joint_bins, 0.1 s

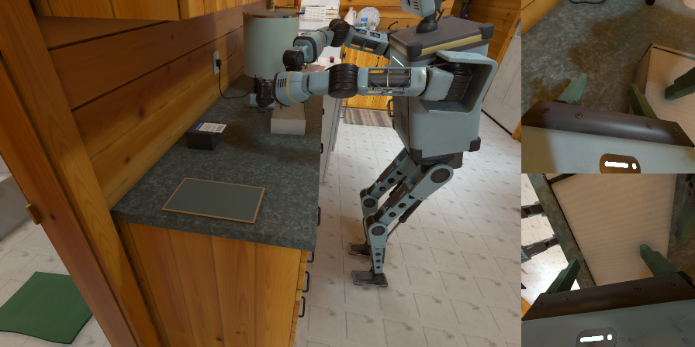R joints 122 7 -115 70 116 -77 -36, 533 -36 89, -9 -1 -100, 100 4 -9, 108. L joints 109 6 -126 39 -4 43 92, 690 -11 74, 22 -76 -61, -97 -19 -12, 74. Torso joints 474. Base. Camera 510 1249 564, 11 -82 -56, -99 -14 1

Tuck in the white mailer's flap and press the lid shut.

133 135 132 132 128 125 127 223 135 135 127 132 126 133 130 171 128 128 128 128
